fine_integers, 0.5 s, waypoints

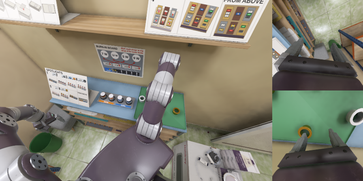R 243 -561 93, 1 2 -100, 61 79 2, 74. L 536 228 130, 0 0 -100, 0 100 0, 94. Base. Head -42 53. Camera -2 -52 816, 45 -41 -80, -67 -74 0
24290,-56133,9289,-10173,-29719,-346,7359,53613,22783,12972,0,-31396,-23,9400,0,0,0,-7378,9210

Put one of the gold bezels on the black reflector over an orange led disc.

21524,-60997,7990,-8936,-30074,-122,7358,53615,22792,12969,1,-31407,-13,9400,7,-5,4,-7351,9203
